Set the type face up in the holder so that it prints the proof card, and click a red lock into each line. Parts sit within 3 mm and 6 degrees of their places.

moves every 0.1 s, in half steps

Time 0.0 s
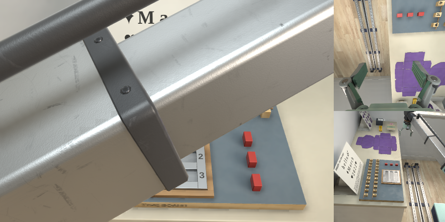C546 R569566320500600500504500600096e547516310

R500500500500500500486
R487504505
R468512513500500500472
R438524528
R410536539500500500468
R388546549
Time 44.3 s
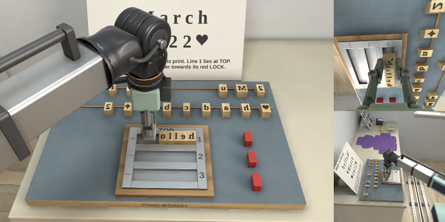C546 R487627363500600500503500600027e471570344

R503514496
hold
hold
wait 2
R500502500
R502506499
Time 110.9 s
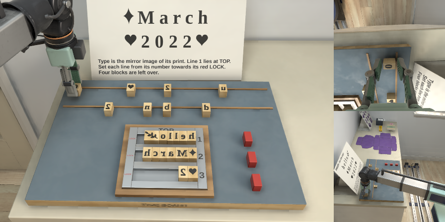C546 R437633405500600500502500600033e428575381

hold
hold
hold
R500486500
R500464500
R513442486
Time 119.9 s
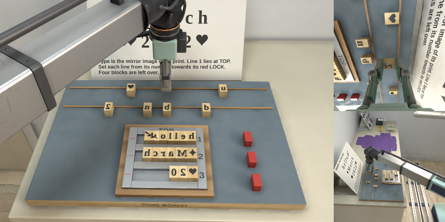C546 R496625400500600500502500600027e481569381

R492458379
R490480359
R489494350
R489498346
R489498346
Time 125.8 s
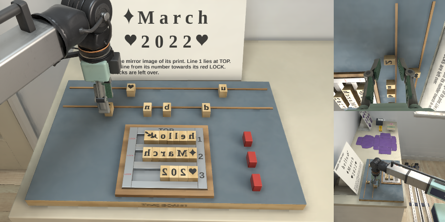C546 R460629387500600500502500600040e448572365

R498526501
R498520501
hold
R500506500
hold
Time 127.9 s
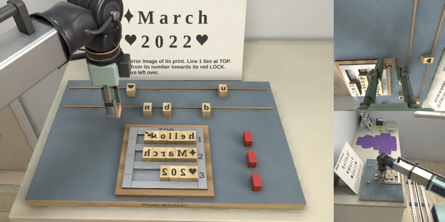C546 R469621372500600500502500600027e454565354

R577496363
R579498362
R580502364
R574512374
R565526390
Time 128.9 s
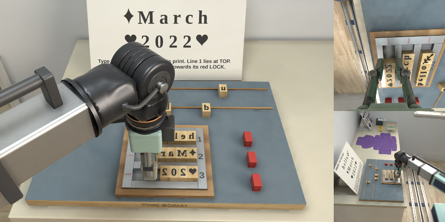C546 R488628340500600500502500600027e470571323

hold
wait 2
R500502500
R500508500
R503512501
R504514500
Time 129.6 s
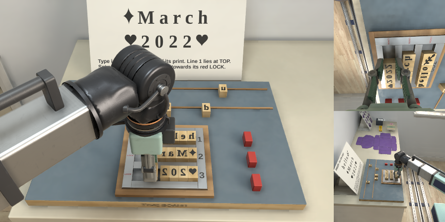C546 R489629339500600500502500600027e470572323

R504514500
R506514499
R506512499
R507508501
hold
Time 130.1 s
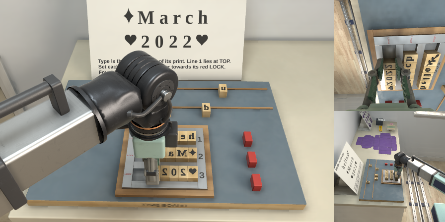C546 R490631339500600500502500600027e471574323

hold
hold
hold
R502502499500500500510
R502502499500500500507
hold
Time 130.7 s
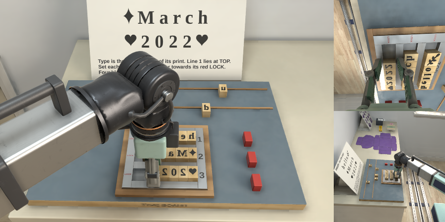C546 R490631339500600500502500600037e472574323

hold
R499488503
R499466503
R493452524
R483450560
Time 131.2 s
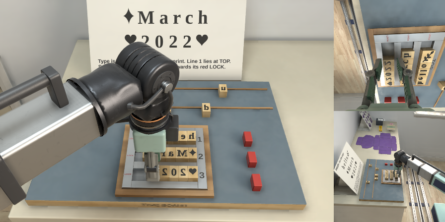C546 R490627341500600500502500600034e472571323

R473464600500500500506
R467478626
R463490638
R461496643
R459500644
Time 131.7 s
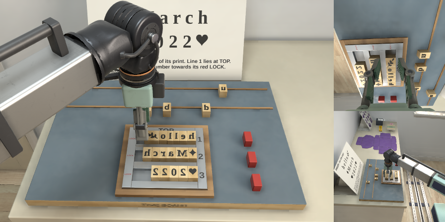C546 R483623364500600500502500600040e468567343

R459500644
R459500644
R459500644
R462504641
R465510630
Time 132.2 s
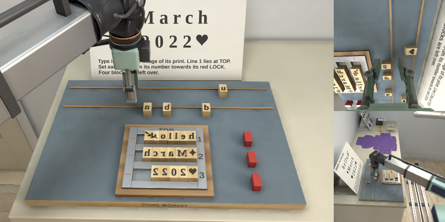C546 R476623392500600499502501600040e462567369

R472518605
R479526573
R488526544
hold
R498510508
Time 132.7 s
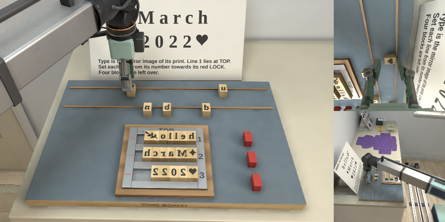C546 R472627404500600500502500600040e460570382

hold
hold
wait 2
R502510499
R503520501
R503528501
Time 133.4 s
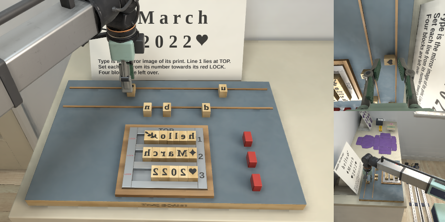C546 R472629404500600500502500600040e460572382

R503528501
R502520499
R502512499
R500506500
hold
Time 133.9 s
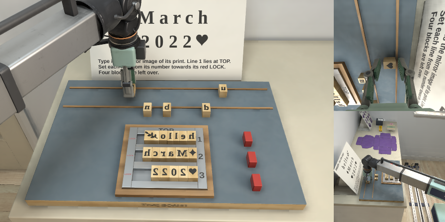C546 R473632404500600500502500600040e460575382

R500502500500500500496
hold
R500500500
hold
hold
hold
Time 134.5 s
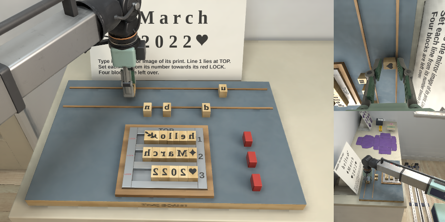C546 R473633404500600500502500600036e460575382

R500500500500500500482
hold
hold
hold
R500488500
R500464500
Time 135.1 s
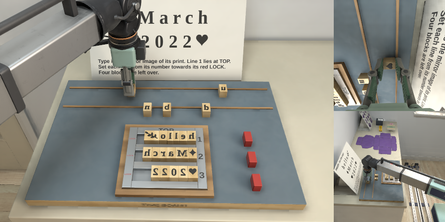C546 R473632404500600500502500600027e460575382

R504442482
R507428448
R514438410
R518458377
R521480358
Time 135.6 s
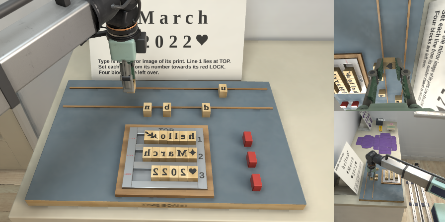C546 R474621393500600500502500600027e461566372

R523494349
R524498347
R523500345
R525500344
R525500344
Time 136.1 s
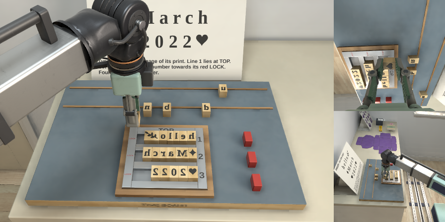C546 R479621364500600500502500600027e464565345

R523506352
R522518366
R518532398
R515542437
R510540469
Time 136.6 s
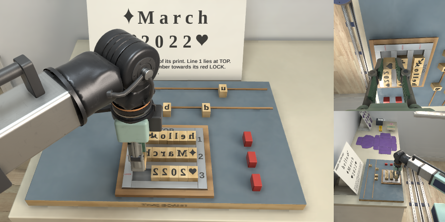C546 R483624341500600500502500600027e466568323

R505528488
hold
hold
hold
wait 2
R500504500
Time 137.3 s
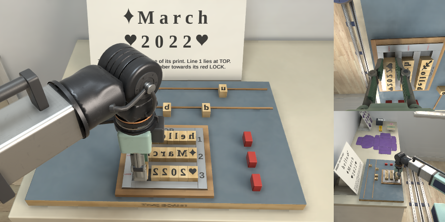C546 R484628339500600500502500600027e466571322

R503510501
R503514501
R504514500
R504514500
R506512499
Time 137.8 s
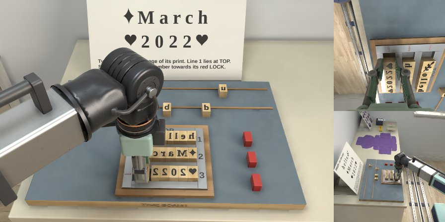C546 R484630340500600500502500600027e466573322

R507510501
R507506501
hold
hold
hold
hold
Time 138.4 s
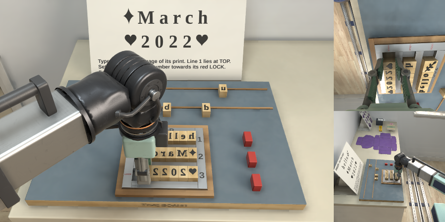C546 R485631340500600500502500600027e467574322

R500500500500500500510
R500500500500500500507
hold
R500500500
R502488499
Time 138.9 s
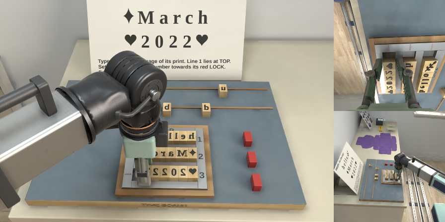C546 R486631340500600500502500600034e467574322

R502468499
R523454503
R560452510
R599464518500500500506
R627478523
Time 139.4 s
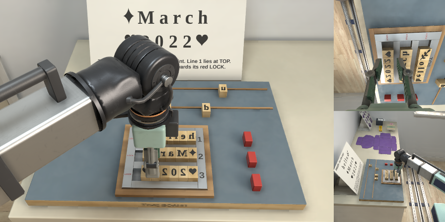C546 R492624341500600500502500600034e474568324

R639488523
R644496525
R646500524
R646500524
R641504522
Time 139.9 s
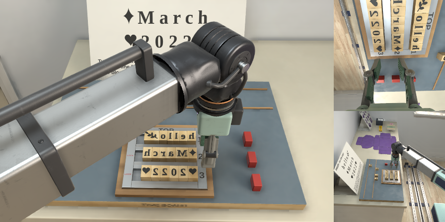C546 R519623345500600500502500600040e499567330

R631510521
R606518517
R576526513
R543526508
R521518504
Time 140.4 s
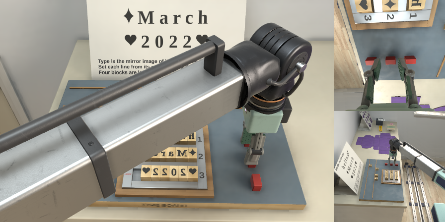C546 R538626348500600500502500600040e518570334

hold
hold
hold
hold
R500512500
R501522502
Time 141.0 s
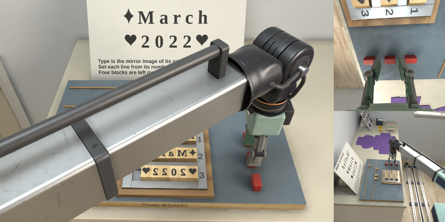C546 R539628349500600500502500600040e519571334

R501528502
R501528502
R500520500
R500512500
R500506500
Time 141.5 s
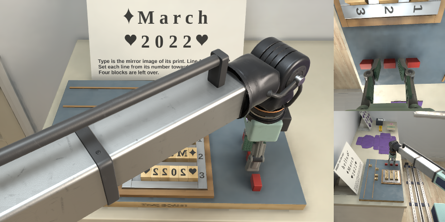C546 R539632349500600500502500600040e519575335

hold
R500502500500500500496
hold
hold
hold
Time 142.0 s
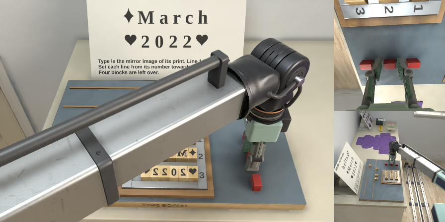C546 R539633349500600500502500600036e519575335

R500500500500500500482
hold
hold
hold
R500488500
R500466500
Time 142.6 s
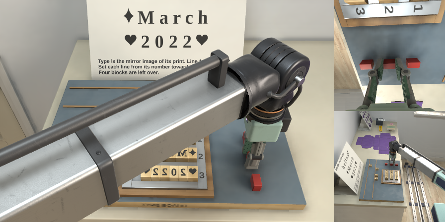C546 R540632349500600500502500600027e519575335

R484444504
R453430510
R417436519
R385458528
R366478531
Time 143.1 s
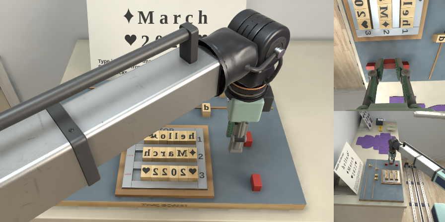C546 R527621352500600500502500600027e510566336

R356494533
R354498534
R351498533
R351500533
R351500533
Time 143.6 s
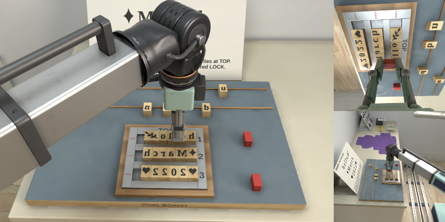C546 R499621358500600500502500600027e484565340

R360508533
R376520528
R407534522
R445542512
R476538506
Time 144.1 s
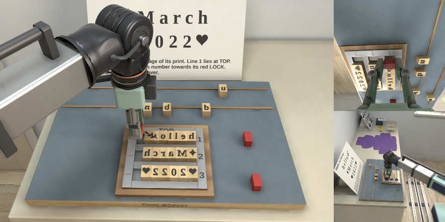C546 R480626362500600500502500600027e464568343

R492526502
hold
hold
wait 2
R502500499
R504502500
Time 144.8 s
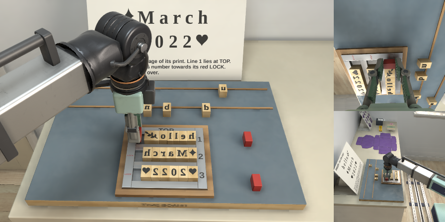C546 R479628363500600500502500600027e464571343

R509502500
R509506500
R506510499
R503514501
R500514500
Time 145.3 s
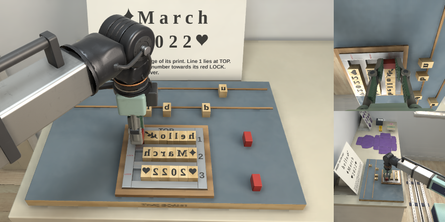C546 R481630363500600500502500600027e465572343

R500514500
R500514500
R500514500
R500514500
R500516500
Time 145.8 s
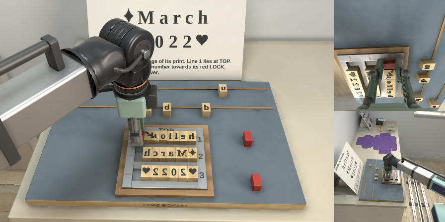C546 R481631363500600500502500600027e465574343

R500518500
hold
hold
R500512500
R500508500
R500504500
R500500500
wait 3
R500500500500500500510
R500500500500500500507
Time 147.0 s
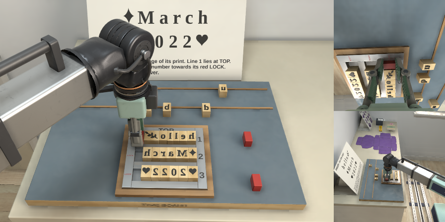C546 R481631363500600500502500600027e465574343

hold
hold
hold
hold
R502490499
R504468500
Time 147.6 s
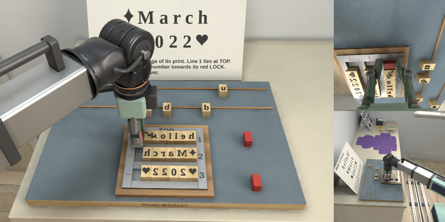C546 R481631363500600500502500600034e465574343

R525452500
R566450500
R607464499498500501506
R637480499
R650490498
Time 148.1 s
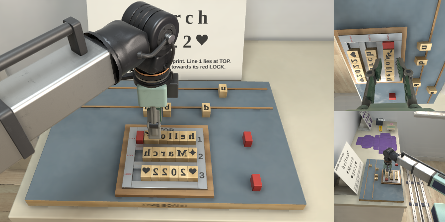C546 R493623363500600500502500600040e476567344

R655498498
R656500500
R658500499
R653502499
R643508498
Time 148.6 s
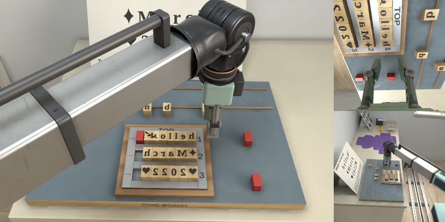C546 R523623363499600500502500600040e504567347

R620518497
R586526498
R555528499
hold
hold
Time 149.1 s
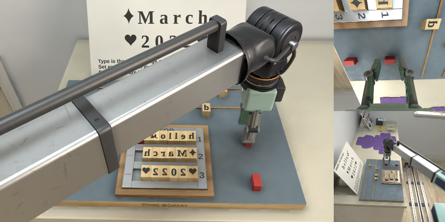C546 R539627363499600500502500600040e520570347

hold
hold
R500512500
R500522500
R501528502
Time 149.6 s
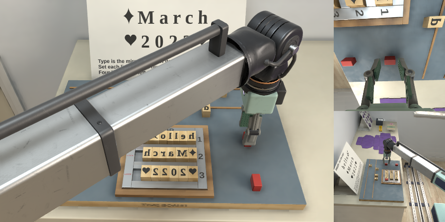C546 R540629362500600500502500600040e520572347

R501528502
R501520502
R500512500
R500506500
hold
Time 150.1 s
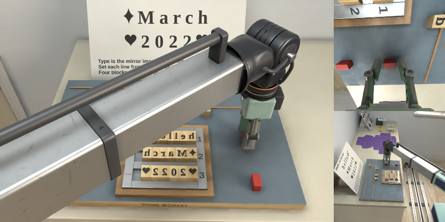C546 R540632363500600500502500600040e520575348

R500502500500500500496
hold
hold
hold
R500500500500500500482
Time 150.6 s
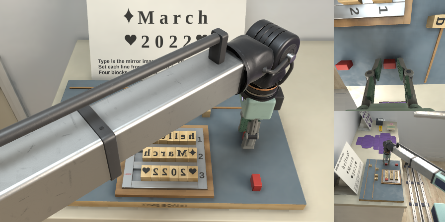C546 R540633363500600500502500600033e520575348

hold
hold
hold
R500488500
R500466500
R484444495
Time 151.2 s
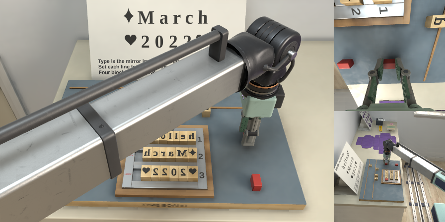C546 R540630363500600500502500600027e520574348

R451430491
R415436483
R383458479
R365478475
R355494474
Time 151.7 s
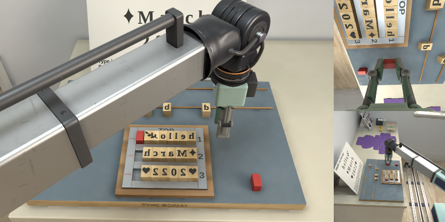C546 R522621359500600500502500600027e506565344

R352498473
R350498474
R349500472
R349500472
R359508473
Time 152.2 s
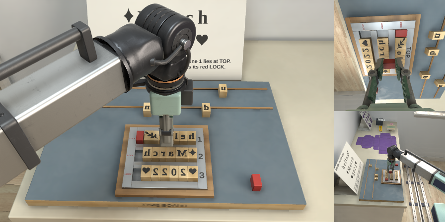C546 R494621354500600500502500600027e479565337

R374520476
R405534482
R443542488
R475538496
R492526498
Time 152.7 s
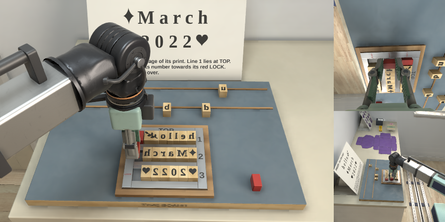C546 R479627351500600500502500600027e463570333

hold
hold
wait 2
R503500501
R505502502
R509504500
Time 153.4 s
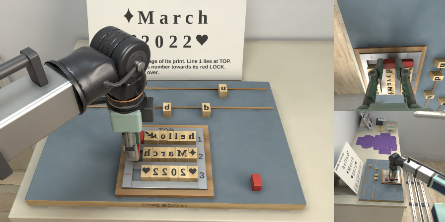C546 R479628351500600500502500600027e463571333

R509506500
R506510499
R503512501
R500514500
R500514500
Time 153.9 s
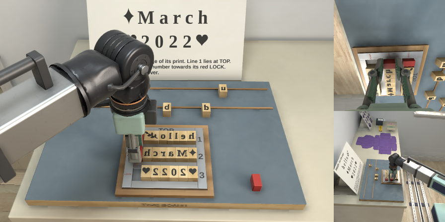C546 R480630351500600500502500600027e464573333

R500514500
R500514500
R500514500
R500516500
R500518500
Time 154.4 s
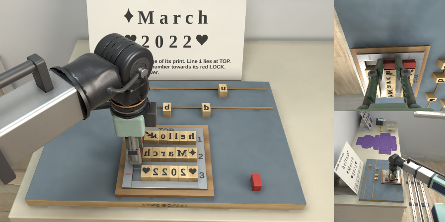C546 R480631351500600500502500600027e464574333

hold
hold
R500512500
R500508500
R500504500
R500500500
hold
R500500500500500500500
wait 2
R500500500500500500510
R500500500500500500507
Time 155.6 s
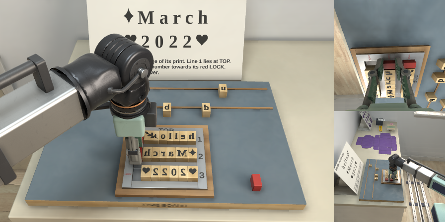C546 R480631351500600500502500600027e464574333

hold
hold
R500498500
R503478498
R510456497
